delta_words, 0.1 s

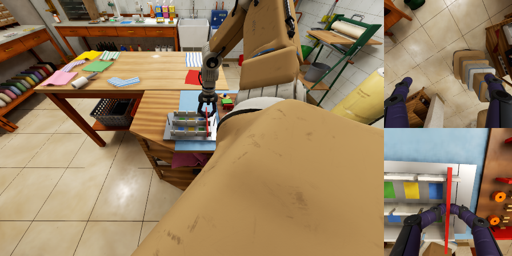R 81 492 496, 4 100 -5, 100 -4 -2, 0, tips 0 -8 145, 0 8 146. L -441 225 -210, 0 100 0, 50 0 87, 126, tips 0 75 146, 0 -74 147. Base. Head -60 50. Camera 565, 0 77 64, 100 0 0

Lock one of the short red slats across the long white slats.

R down 6t500521488i500469480 L tipaway 0 B500500500
